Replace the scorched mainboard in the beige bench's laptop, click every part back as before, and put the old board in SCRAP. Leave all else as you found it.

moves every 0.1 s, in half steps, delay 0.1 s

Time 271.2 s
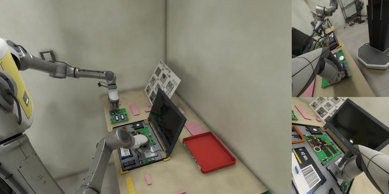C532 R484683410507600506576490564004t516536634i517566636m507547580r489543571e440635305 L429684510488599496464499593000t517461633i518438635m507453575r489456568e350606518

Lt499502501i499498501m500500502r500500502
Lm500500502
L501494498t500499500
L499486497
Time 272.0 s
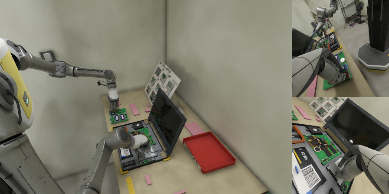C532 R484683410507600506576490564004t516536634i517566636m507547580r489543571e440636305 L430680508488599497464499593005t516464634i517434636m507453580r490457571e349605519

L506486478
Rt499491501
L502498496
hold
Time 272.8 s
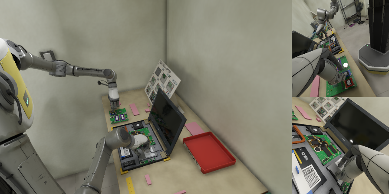C532 R484682411507600506576491565012t515529635i517566636m507547580r489543571e441636305 L433678502489599497466499594005t516464634i517434636m507453580r490457571e350605519

R501470522500474500500t501505500 L531500451505510489500
R501482522497466501500t501507499 L532500449505510489500
R502492519497464501500t501507499 L531500452507510490500
R503496521497462501500 L524502463506508492500
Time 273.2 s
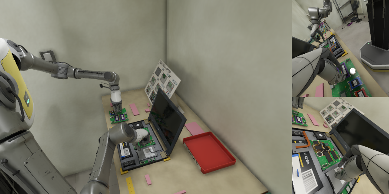C532 R485678415506600506562492578007t516533635i517566636m507547580r489543571e448631305 L439678494495600501472498596005t516464634i517434636m507453580r490457571e353607517

R503498523499462502500e565456508 L517500473503504495500
R502498525499462502500e564454514 L507500485500502496500
R501500527499462502500e561454519
R501498527497464501500
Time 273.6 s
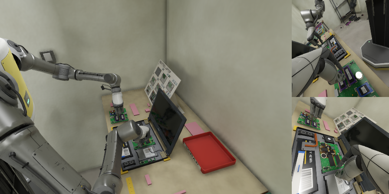C532 R485678421504600506535493593005t516536635i517566636m507547580r489543571e463621307 L443678489499600503475497597005t516464634i517434636m507453580r490457571e355609516

R501498527497464501500
R501498527497462501500
R502500525499462502500
R501500527498464504500
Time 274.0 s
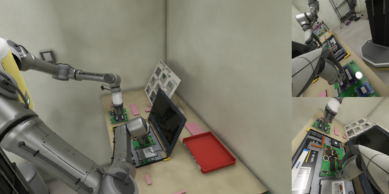C532 R486678426502600504512495599005t516536635i517566636m507547580r489543571e472613312 L443678489500600503475497597005t516464634i517434636m507453580r490457571e355609516

R502498525497464503500 L498498499
R502498525497466501500
R501498522497470501500
R501498518499476502500
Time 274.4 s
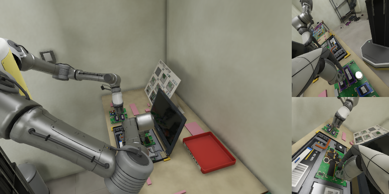C532 R486679432500600502485498599005t516536635i517566636m507547580r489543571e485600324 L443678489499600503475497597005t516464634i517434636m507453580r490457571e355609516

R499496511500484500500
R498498504500492500500
hold
hold
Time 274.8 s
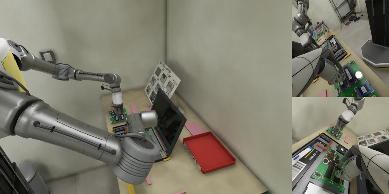C532 R486678434500600502477498597005t516536635i517566636m507547580r489543571e487596327 L443678489500600503475497597005t516464634i517434636m507453580r490457571e355609516

hold
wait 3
L496498498
hold
hold
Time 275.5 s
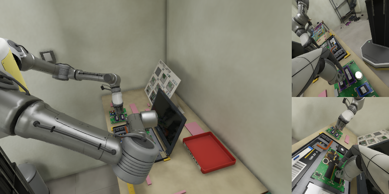C532 R486678434500600502477498597005t516536635i517566636m507547580r489543571e487596327 L442678489499600503475497597005t516464634i517434636m507453580r490457571e355609516

hold
Lt500502500i500498500m500500501
Lt498511502i500486502m499499512
Lt495527502i503471502m498486535
Lt494538500i506463500m498456549
Lt495534497i505470497m499445540
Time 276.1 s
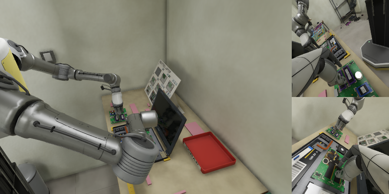C532 R486678434500600502477498597005t516536635i517566636m507547580r489543571e487596327 L442678489500600503475497597037t513483637i518412638m505447607r490457571e355609516

Li506482496m502451517
Li504493498m502473503
hold
hold
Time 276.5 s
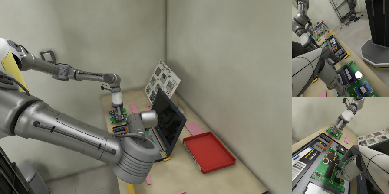C532 R486678434500600502477498597005t516536635i517566636m507547580r489543571e487596327 L442678489500600503475497597103t509510633i525391636m507390636r490457571e355609516

Rt500498500i500502501
Rt498489502i500514503m499501512 Lm500499500
Rt495473502i500529503m498511534
Rt494463499i504537499m497538549
Rt495466496i508531496m501559540
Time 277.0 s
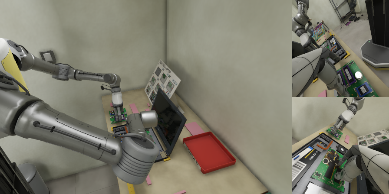C532 R486678434500600502477498597037t513517637i517589639m505552606r489543571e487596327 L442678489500600503475497597104t509510633i525390636m507387636r490457571e355609516

Rm502547518
Ri505509498m502529503
Rm501512499
Rm500506500
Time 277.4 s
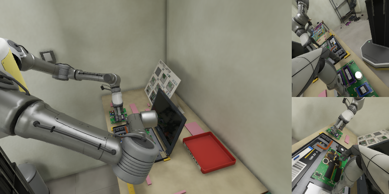C532 R486678434500600502477498597102t509490633i525612635m507606635r489543571e487596327 L442678489500600503475497597104t509510633i525390636m507387636r490457571e355609516

R496498498
R493498497 L495498497 B502500500
R489498495 L489498495 B504499500
R487500494 L486500496 B507499500
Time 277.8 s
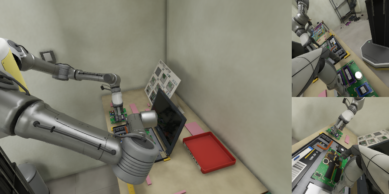C532 R486678434500600502477498597104t509490633i526611635m507612635r489543571e487597327 L442678489500600503475497597104t509510633i525390636m507387636r490457571e354609516

R484500492 L483500494 B509498501
R479500493 L479500493 B510498500
R476498491 L476498491 B511497500
R472498489 L474496490 B513497500
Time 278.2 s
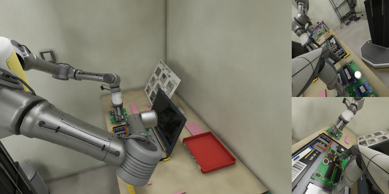C532 R486679434500600502477498597104t509490633i526611635m507612635r489543571e490599326 L442679489500600503475497597104t509510633i525390636m507387636r490457571e354609518

R470498488 L470498488 B515497500
R469498490 L470500488 B515497500
R469500490 L470500488 B516496500
R467498489 L467498489 B516496500
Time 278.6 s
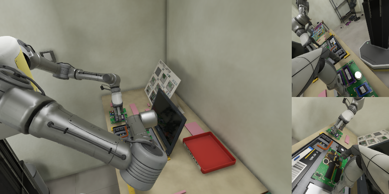C532 R486678434500600502477498597104t509490633i526611635m507612635r489543571e493601325 L442678489500600503475497597104t509510633i525390636m507387636r490457571e355609520

R468498488 L467498489 B516497500
R468500488 L468498488 B515497500
R469498490 L469498490 B515497500
R471498491 L471498491 B514497500
